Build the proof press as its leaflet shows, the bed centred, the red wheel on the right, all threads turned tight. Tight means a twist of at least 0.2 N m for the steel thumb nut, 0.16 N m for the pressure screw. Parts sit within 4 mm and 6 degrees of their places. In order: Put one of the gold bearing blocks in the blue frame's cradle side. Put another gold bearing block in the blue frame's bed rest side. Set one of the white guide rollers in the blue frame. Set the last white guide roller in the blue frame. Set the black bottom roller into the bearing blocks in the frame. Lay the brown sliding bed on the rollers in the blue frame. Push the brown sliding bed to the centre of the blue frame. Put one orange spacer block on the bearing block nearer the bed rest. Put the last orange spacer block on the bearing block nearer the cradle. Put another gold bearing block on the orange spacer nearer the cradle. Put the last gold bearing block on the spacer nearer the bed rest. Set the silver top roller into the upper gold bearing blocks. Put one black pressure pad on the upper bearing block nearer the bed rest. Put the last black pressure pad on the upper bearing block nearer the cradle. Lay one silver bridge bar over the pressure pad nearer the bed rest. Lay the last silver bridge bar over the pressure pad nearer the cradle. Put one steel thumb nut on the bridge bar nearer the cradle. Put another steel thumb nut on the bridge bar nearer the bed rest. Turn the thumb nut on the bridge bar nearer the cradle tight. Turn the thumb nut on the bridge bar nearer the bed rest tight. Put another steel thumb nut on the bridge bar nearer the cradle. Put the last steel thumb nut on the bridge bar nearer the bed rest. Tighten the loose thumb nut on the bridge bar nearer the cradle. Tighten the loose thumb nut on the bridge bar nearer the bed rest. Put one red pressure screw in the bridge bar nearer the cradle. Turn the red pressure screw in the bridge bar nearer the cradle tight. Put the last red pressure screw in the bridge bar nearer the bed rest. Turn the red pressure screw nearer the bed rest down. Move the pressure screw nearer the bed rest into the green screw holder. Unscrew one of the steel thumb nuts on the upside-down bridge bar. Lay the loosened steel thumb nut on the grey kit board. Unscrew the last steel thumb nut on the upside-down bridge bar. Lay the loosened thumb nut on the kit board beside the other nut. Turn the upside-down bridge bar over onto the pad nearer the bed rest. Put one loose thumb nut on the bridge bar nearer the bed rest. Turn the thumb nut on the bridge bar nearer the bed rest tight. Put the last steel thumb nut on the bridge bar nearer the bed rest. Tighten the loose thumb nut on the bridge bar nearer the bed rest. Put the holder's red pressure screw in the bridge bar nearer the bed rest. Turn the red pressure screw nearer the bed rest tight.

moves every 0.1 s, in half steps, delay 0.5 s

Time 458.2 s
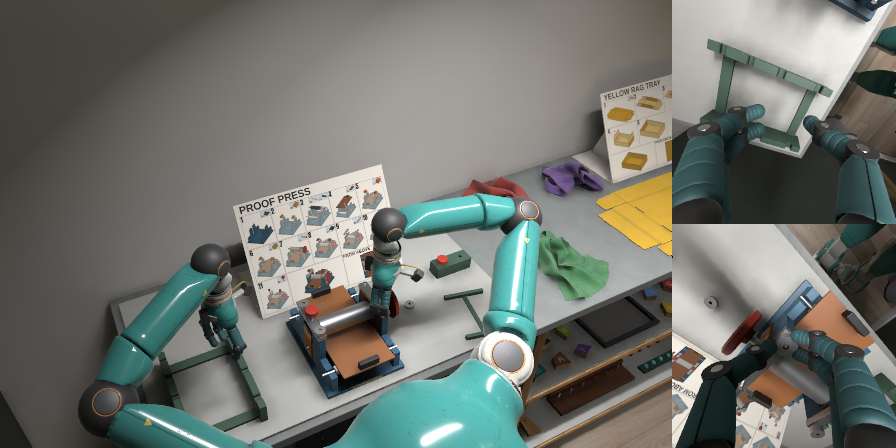C539 R528757491500600499473499404014t500484644i512515646m488516646e601706508 L443750456501600500571499430042t500530646i512471646m488471646e410712393

R498496499500390500500
R498496499500390500500e494510504
R498496499501388498500
R499496497501388498500
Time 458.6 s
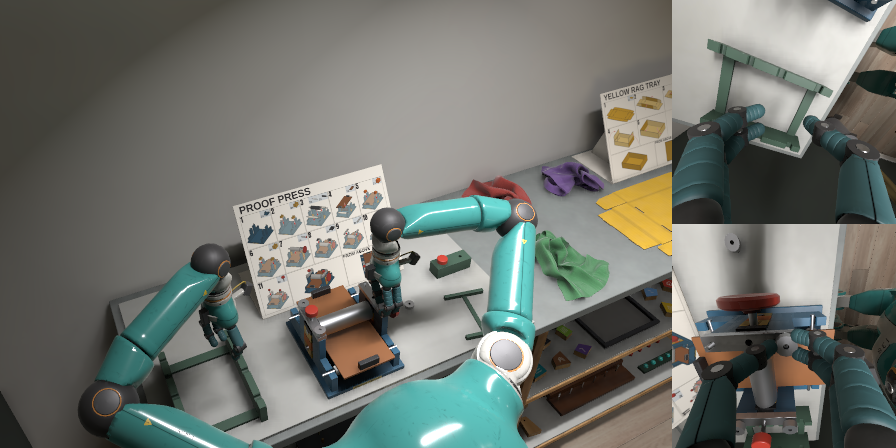C539 R528756491501600500553499415014t500484644i512515646m488516646e599709509 L443750456501600500571499430042t500530646i512471646m488471646e410712393

R499496497500388500500e496512505
R501496498500388500500
R501496498501390498500
R500496500501390498500e495514506
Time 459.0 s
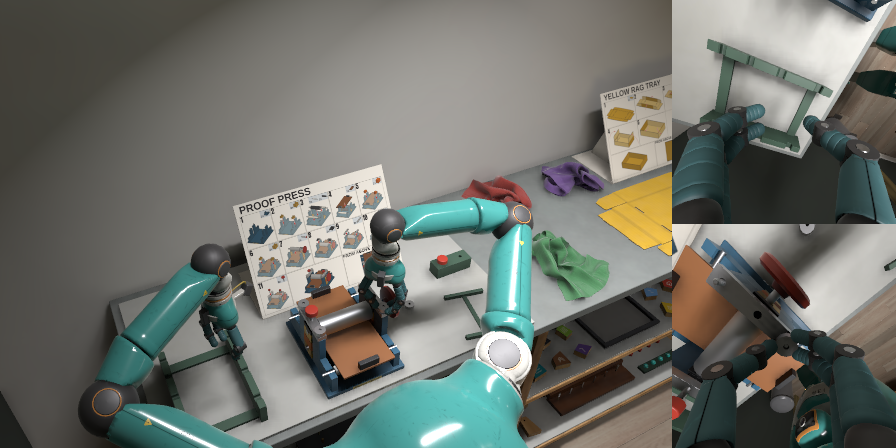C539 R527756491500600500599500484014t500484644i512515646m488516646e598712511 L443750456501600500571499430042t500530646i512471646m488471646e410712393

R500496500500388500500
R502496501500388500500
R502496501501388498500e496508503
R502496501501390498500e502492496
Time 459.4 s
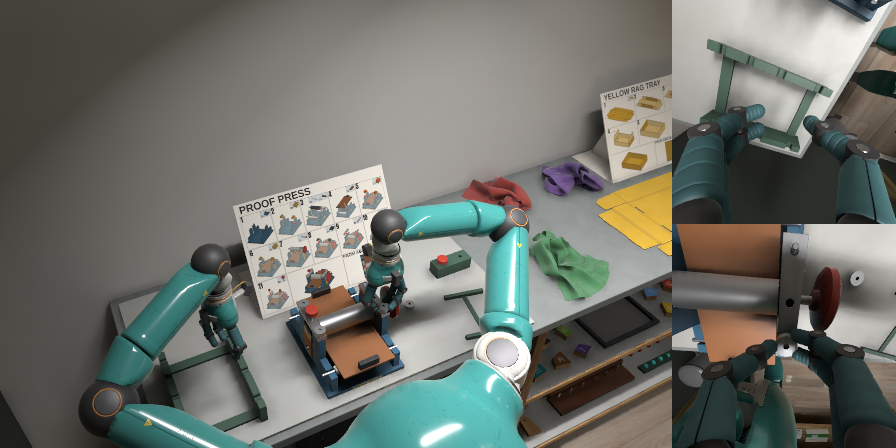C539 R527756490500600500577500564014t500484644i512515646m488516646e597715512 L443750456501600500571499430042t500530646i512471646m488471646e410712393

R502496501501390498500
R501496503501388498500e500500500
R501496503499388497500e505494498
R501496503500390500500t500519491i500485494m500484493
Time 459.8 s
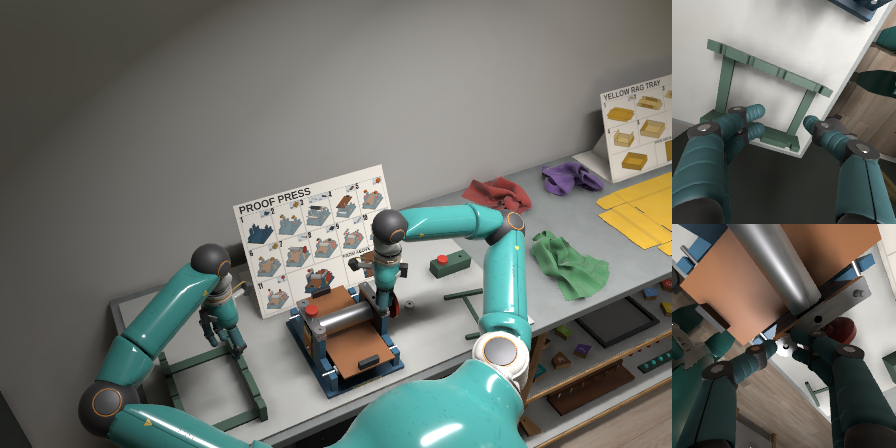C539 R528756490500600500503500600014t500484644i512515646m488516646e596719514 L443750456501600500571499430042t500530646i512471646m488471646e410712393

R501496503500390500500t500507497i500495498m500494498
R499496502501404498500t500499500i500501500m500501500e491512505
R499496502501484498500t500498500i500502500m500502500
R500496500500570500500t500498500i500503500m500503500
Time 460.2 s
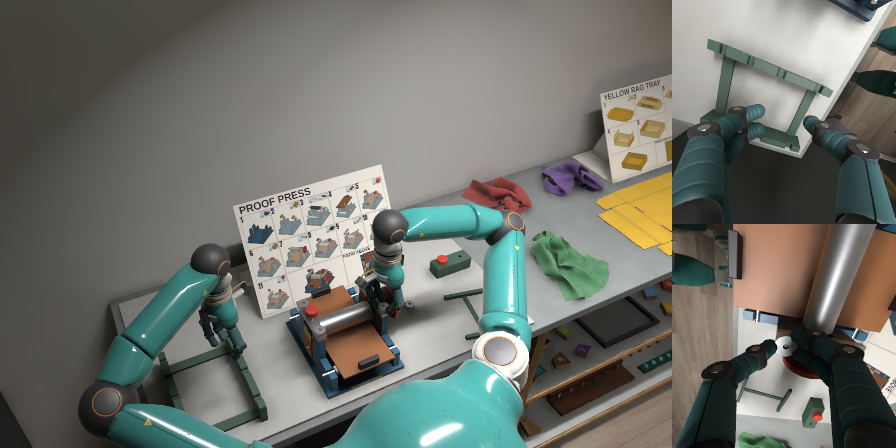C539 R528756490500600500427500569014t500484644i512515646m488515646e596719514 L443750456501600500571499430042t500530646i512471646m488471646e410712393

R499498497499610502500t500497500i500504500m500504500e508478493
R499500497499618502500t500493500i500508500m500507500
R499500497499618502500t500492500
R499502497499616502500t500495500i500504500e506480492
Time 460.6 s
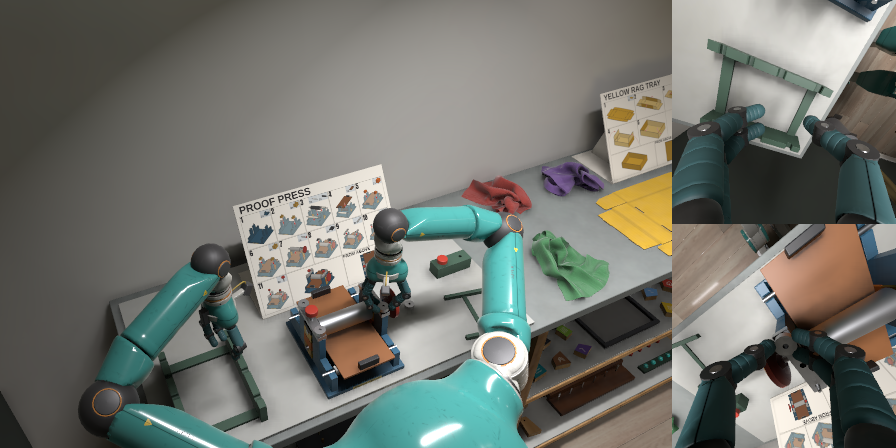C539 R528756491500600500400500506018t500482645i512517646m488517646e595722515 L443750456501600500571499430042t500530646i512471646m488471646e410712393

R498500499499616502500t500499500
R498500499499618502500
R497500501499618502500e503482493
R497500501499616502500
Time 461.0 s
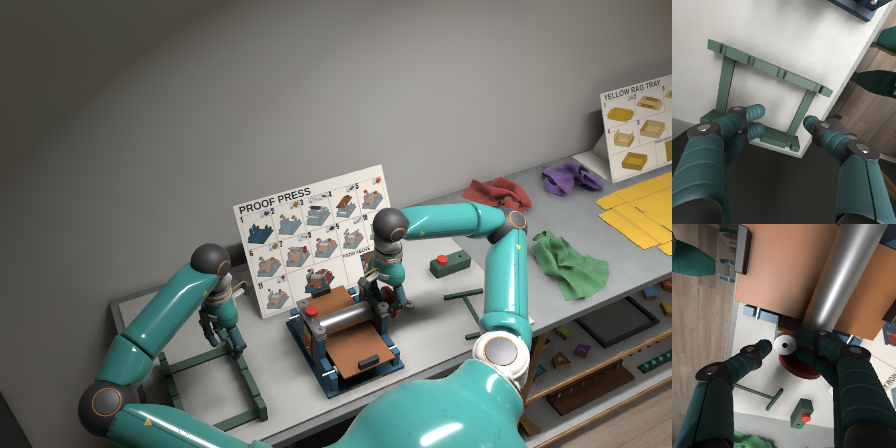C539 R528756491500600500436500576028t500477645i512522646m488522646e596718513 L443750456501600500571499430042t500530646i512471646m488471646e410712393

R497500501499616502500
R497500501500618500500e503482493
R499498502500618500500
R499498502501616503500
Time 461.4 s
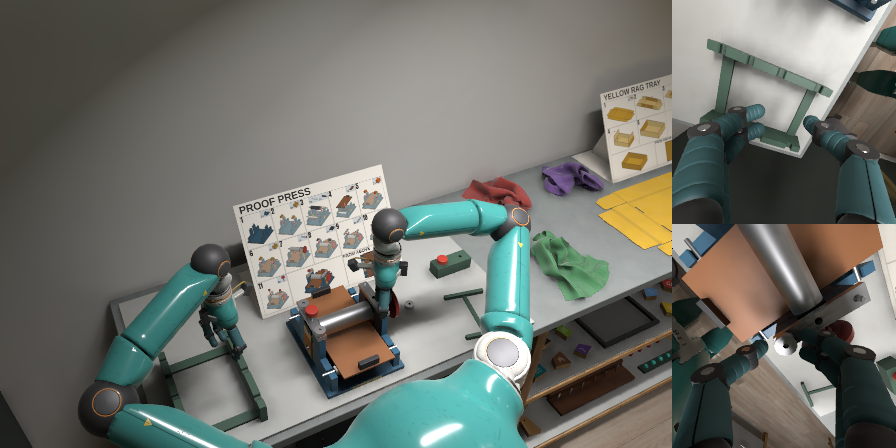C539 R528756490500600500519500598034t500474645i512525646m488525646e597714512 L443750456501600500571499430042t500530646i512471646m488471646e410712393

R499500502501616503500
R501502503499618502500e502482490
R501500503499618502500
R502498501499616502500
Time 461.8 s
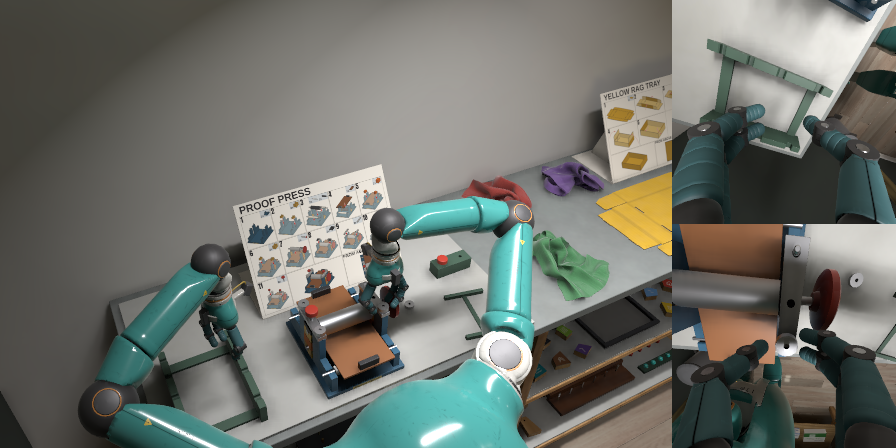C539 R527756491500600500588500547034t500474645i512525646m488525646e598710510 L443750456501600500571499430042t500530646i512471646m488471646e410712393

R502500501500616500500
R502500501500618500500e504484491
R502500501499618502500
R502500501499616502500
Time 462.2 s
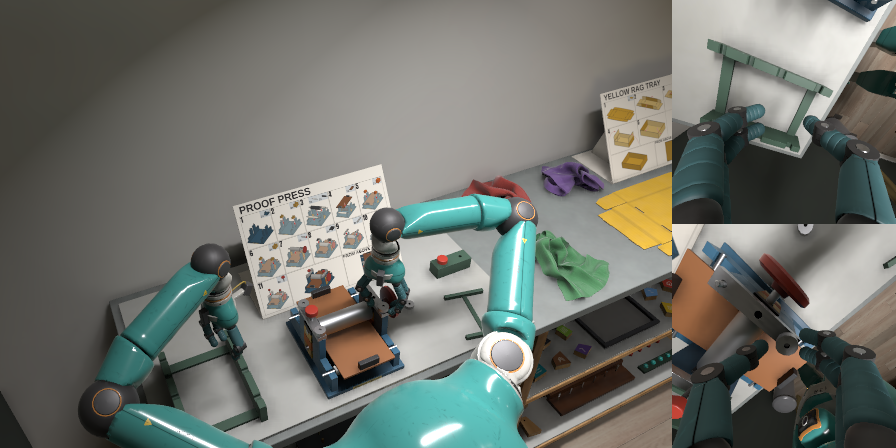C539 R527756491500600500592500461034t500474645i512525646m488525646e599707509 L443750456501600500571499430042t500530646i512471646m488471646e410712393

R503502499499616502500e507484490
R503502499499618502500t500503500i500496500m500496500
R503500499500618500500t500511500i500489500m500489500
R503502499500608500500
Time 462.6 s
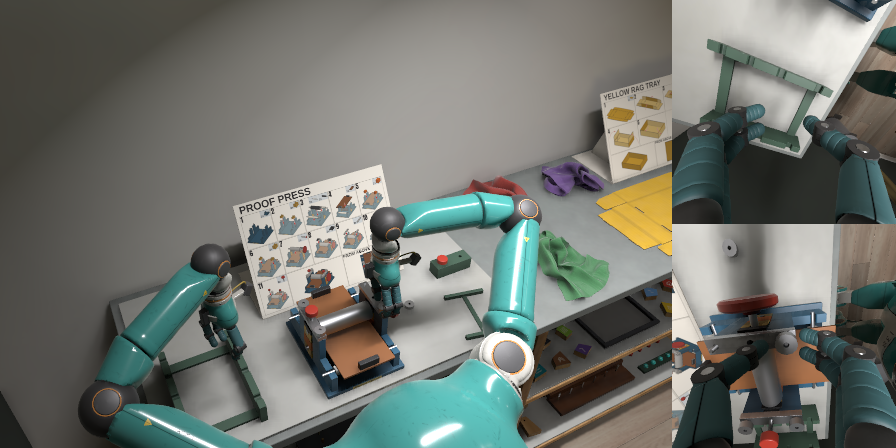C539 R528756491500600500516500401034t500474645i512525646m488525646e601704507 L443750456501600500571499430042t500530646i512471646m488471646e410712393

R500500500500566500500t500506499i500495499m500495499
R500500500500524500500t500514494i500489496m500488496
Rt500523488i500482492m500481492
Rt500518491i500486494m500486494
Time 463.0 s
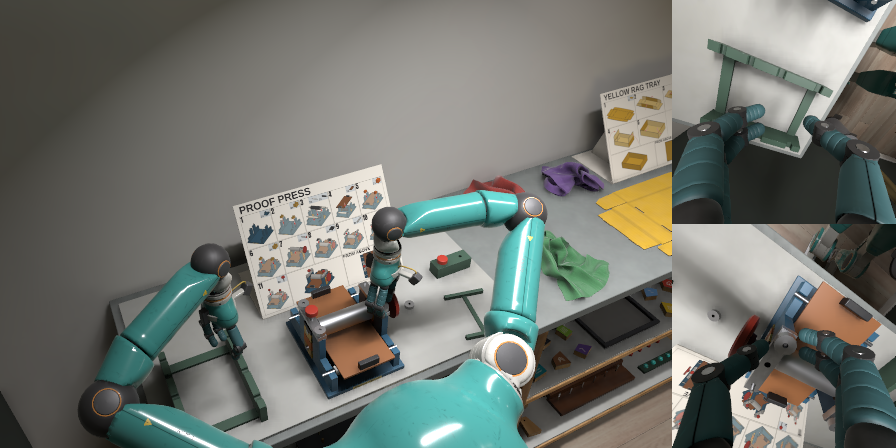C539 R528756491500600499442500419030t500476645i512523646m488523646e602701505 L443750456501600500571499430042t500530646i512471646m488471646e410712393

R500498500t500517493i500487495m500487495
Ri500486495
R500498500500492500500t500518492m500486495
R500498500500450500500t500519491i500485494e500500500
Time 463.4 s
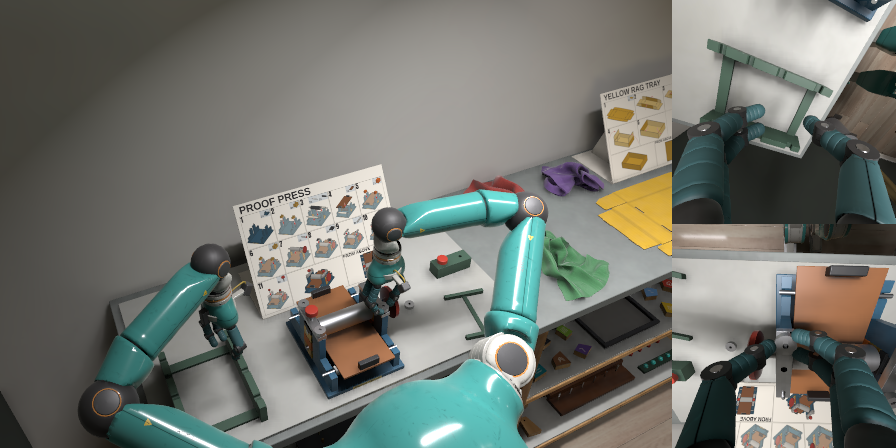C539 R528756491500600500414500449015t500483644i512516646m488516646e602700504 L443750456501600500571499430042t500530646i512471646m488471646e410712393

R499498502500406500500m500486494
R497498501501388498500
R497498501501384498500e494512508
R497498501501382498500
R497498501501382498500t500520491i500484494m500485494
R497498501500382500500i500483493m500484493e496508505
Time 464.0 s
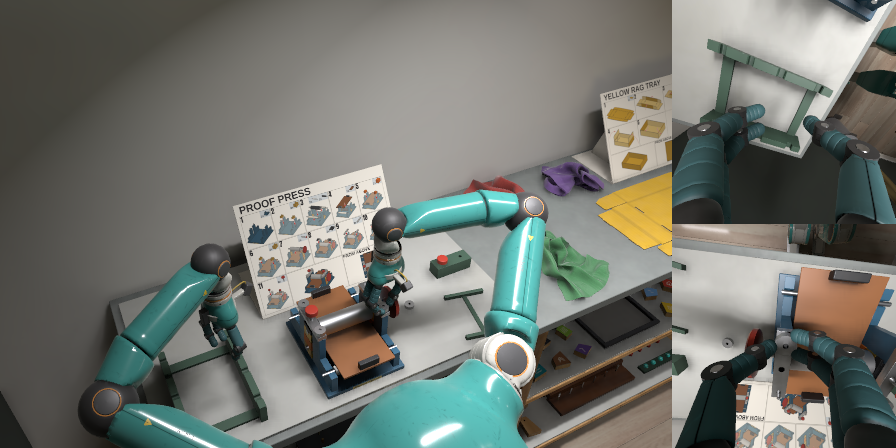C539 R528756491500600500424500435014t500484644i512515646m488515646e602700505 L443750456501600500571499430042t500530646i512471646m488471646e410712393

R498498499500382500500t500522490i500482493m500483493
R498498499501384498500t500521490
R498498499501384498500
R498498499501382498500e495510506
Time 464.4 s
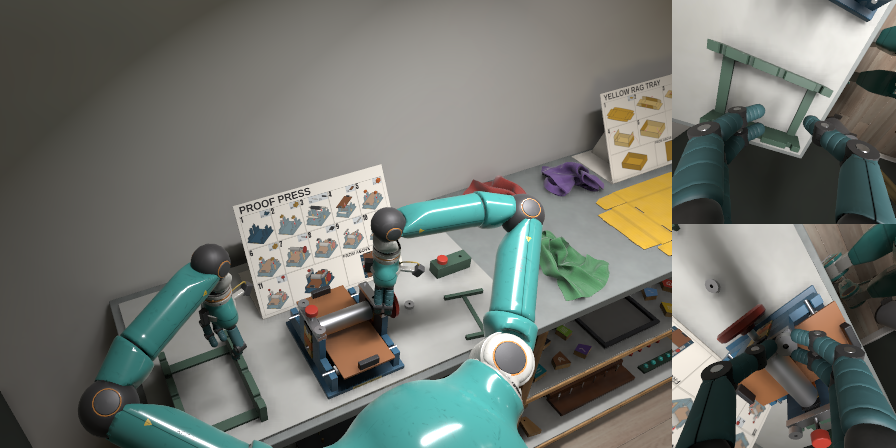C539 R528756491500600500500500400014t500484644i512515646m488515646e601703506 L443750456501600500571499430042t500530646i512471646m488471646e410712393

R499498497500382500500t500520491i500483493m500484494
R499498497500384500500
R499498497501384498500e495512506
R501498498501382498500t500518491i500484493
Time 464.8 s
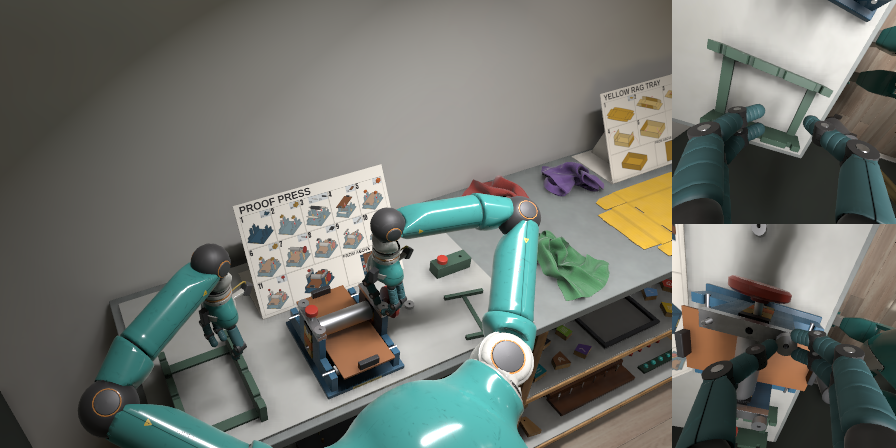C539 R527756491501600500578500438014t500484644i512515646m488515646e600706508 L443750456501600500571499430042t500530646i512471646m488471646e410712393

R501498498500382500500
R500498500500382500500e496512505
R500498500501382498500t500517492i500485494m500485494
R500498500501384498500
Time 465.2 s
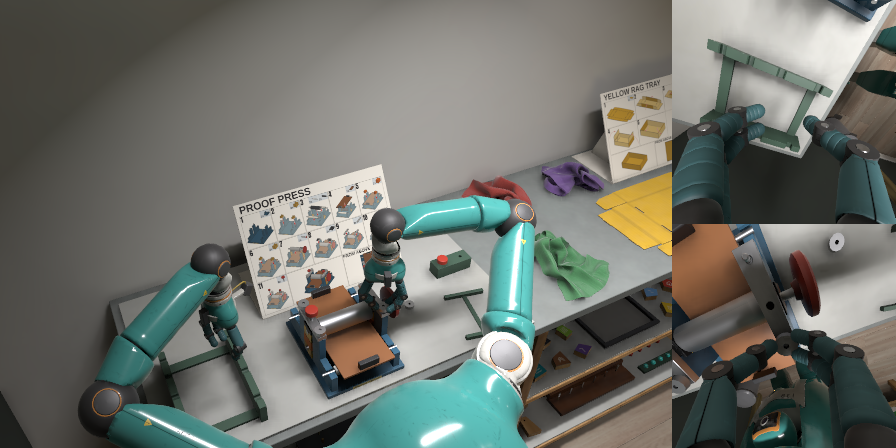C539 R527756491500600500598500521014t500484644i512515646m488515646e599710510 L443750456501600500571499430042t500530646i512471646m488471646e410712393

R502498501501384498500e497514505
R502498501501382498500
R501498503501382498500
R501498503499382497500e495516506
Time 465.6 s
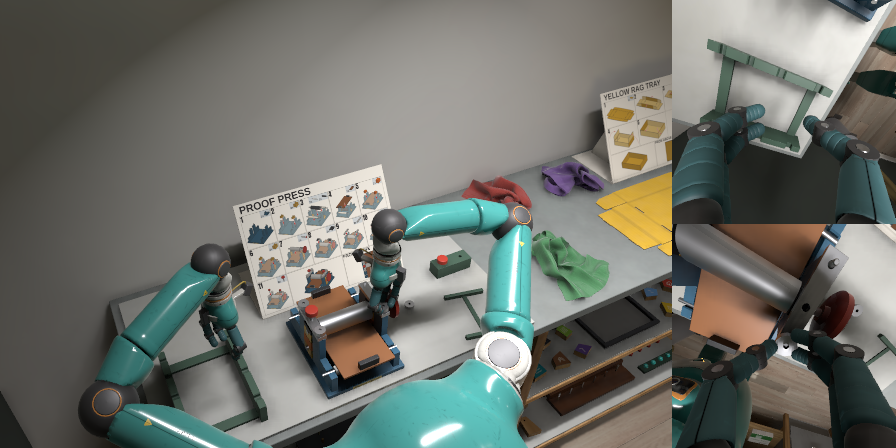C539 R528756490500600500544500590014t500484644i512515646m488515646e598713511 L443750456501600500571499430042t500530646i512471646m488471646e410712393

R501498503499382497500t500514494i500489496m500489496
R499498502501384498500t500505499i500496499m500496499
R499498502500400500500t500499500i500501500m500501500e496514505
R500498500500482500500t500498500i500502500m500502500
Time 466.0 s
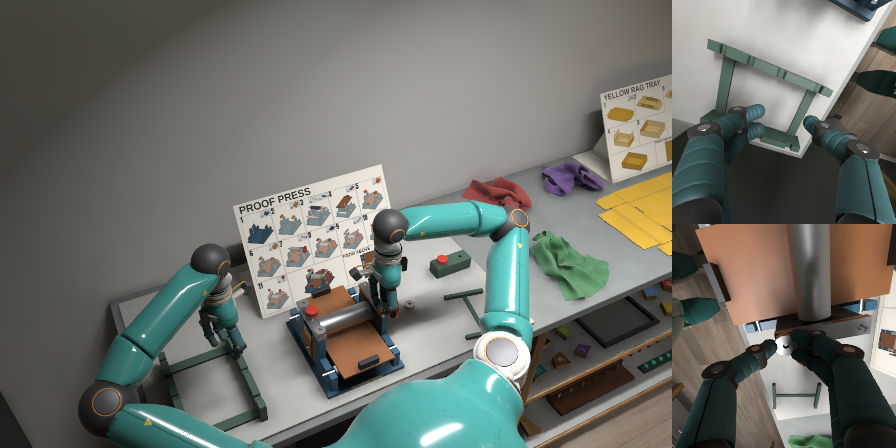C539 R528756490500600501458499591014t500484644i512515646m488515646e597716513 L443750456501600500571499430042t500530646i512471646m488471646e410712393

R500498500500570500500t500497500i500503500m500504500
R499500497499608502500t500497500i500504500m500504500e508480493
R499500497499616502500t500493500i500508500m500507500
R499500497499618502500t500493500m500506500
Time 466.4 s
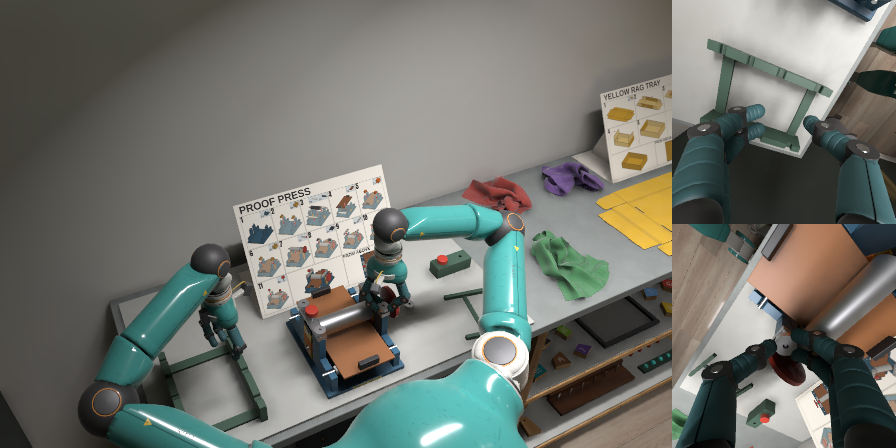C539 R528756491500600500403500524015t500483645i512515646m488515646e595721514 L443750456501600500571499430042t500530646i512471646m488471646e410712393

R498500499499618502500t500496500i500504500e506480492
R498500499499618502500
R498500499499616502500
R497500501499616502500e503482493
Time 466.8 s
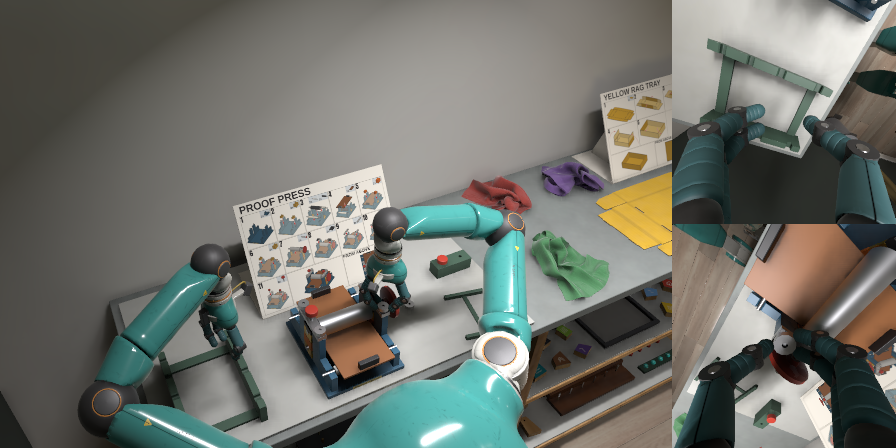C539 R528756491499600500414500551022t500479645i512519647m488519647e596719514 L443750456501600500571499430042t500530646i512471646m488471646e410712393

R497500501500618500500
R497500501500618500500
R497500501499616502500e506482492
R499500502501616503500
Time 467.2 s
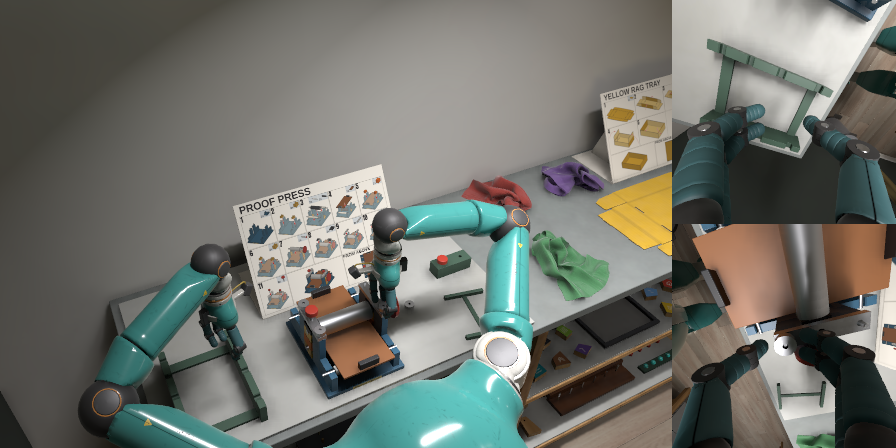C539 R528756490500600500486500599034t500474645i512525647m488524647e597715512 L443750456501600500571499430042t500530646i512471646m488471646e410712393

R499500502501618503500
R499500502499618502500
R501500503499616502500e502482490
R501500503500616500500
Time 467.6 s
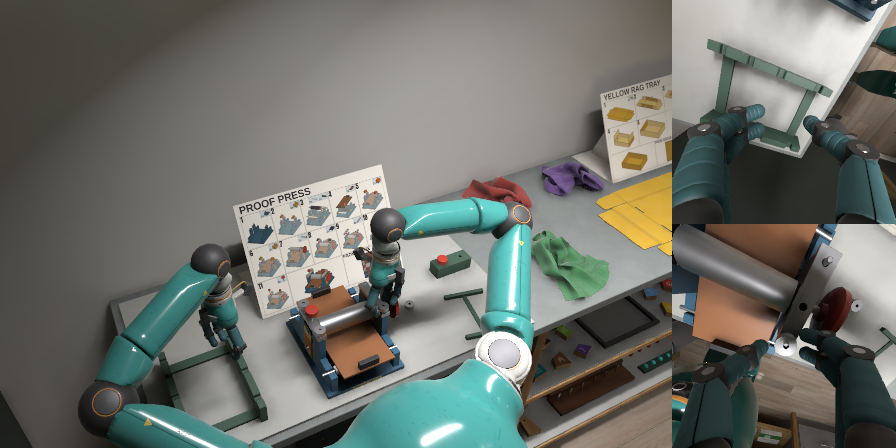C539 R527756490500600500568500573034t500474645i512525647m488525647e598712511 L443750456501600500571499430042t500530646i512471646m488471646e410712393

R502498501499618502500
R502500501499618502500e506486492
R504500502500616500500
R502500501500616500500
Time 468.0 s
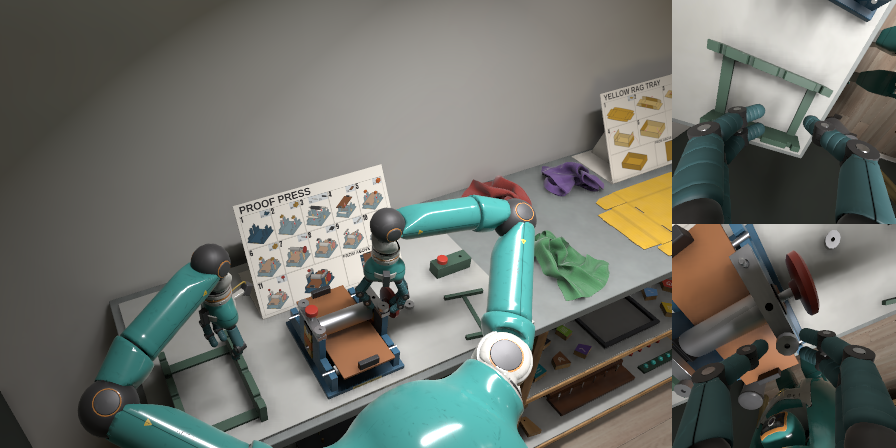C539 R527756491500600500598500482034t500474645i512525647m488525647e599707509 L443750456501600500571499430042t500530646i512471646m488471646e410712393

R502500501499618502500e507486490
R503502499499618502500
R503502499499616502500t500504500i500496500m500496500
R503502499500616500500t500512500i500489500m500489500e504486491
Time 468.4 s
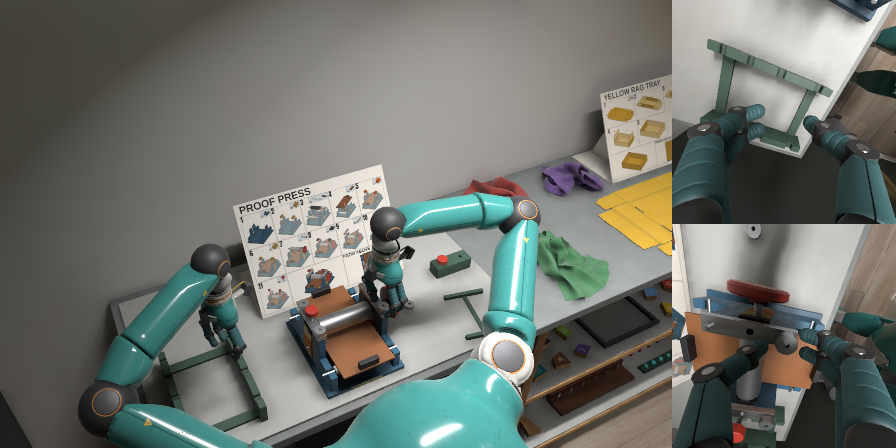C539 R527756491500600500557500418034t500474645i512525647m488525647e600705507 L443750456501600500571499430042t500530646i512471646m488471646e410712393

R501500498500608500500t500507498i500494498m500494498
R501500498500568500500t500502500i500498500m500498500
R500500500500524500500t500502500i500499500m500499500
Rt500513496i500490497m500490497
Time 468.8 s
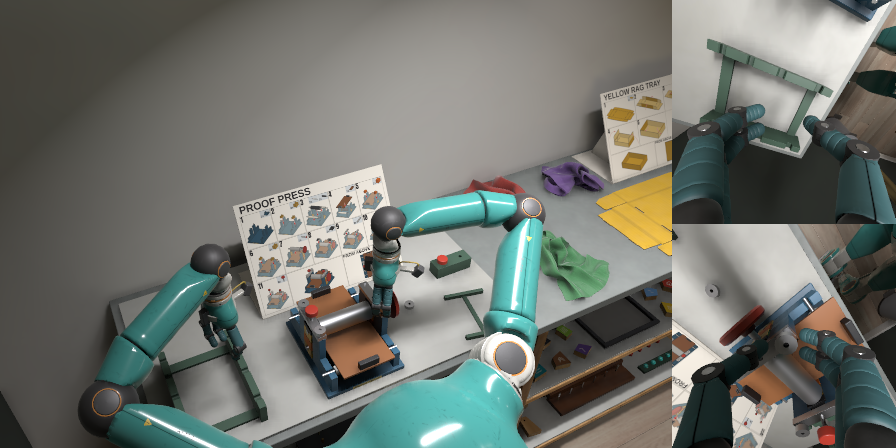C539 R528756491500600499472499404034t500474645i512525647m488525647e601702506 L443750456501600500571499430042t500530646i512471646m488471646e410712393

Rt500517494i500486496m500486496
R500500500t500514494i500488496m500490496
Rt500515493i500488495m500489496
R500498500500492500500t500517492i500487495m500488495
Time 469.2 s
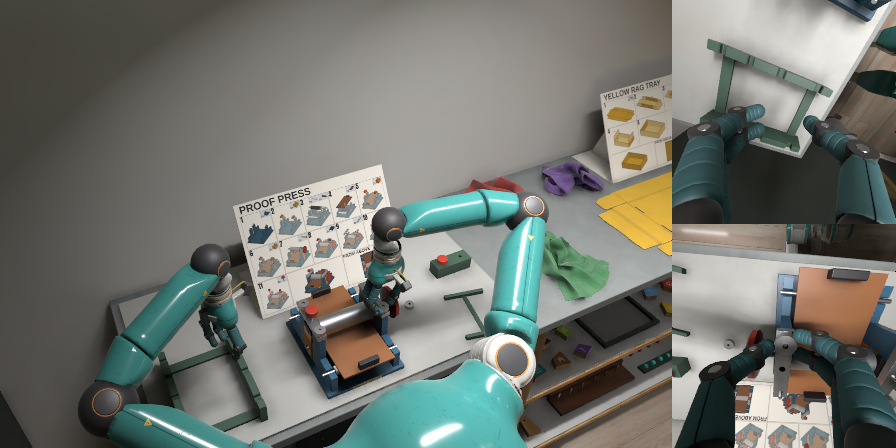C539 R528756491500600499415500447020t500481645i512518646m488518646e602700504 L443750456501600500571499430042t500530646i512471646m488471646e410712393

R500498500500450500500t500516493m500489496
R497498501500406500500
R497498501500388500500e495510506
R497498501501384498500
